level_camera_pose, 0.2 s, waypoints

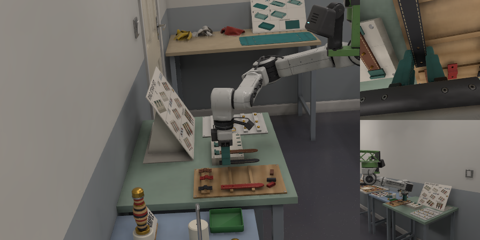R 96 761 1553, 0 100 0, -4 0 -100, 24. Base. Camera 805, -3 36 93, 100 9 0
R524690638500600500496500400024 B500500500

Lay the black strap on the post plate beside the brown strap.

R524686648500600500496500400021
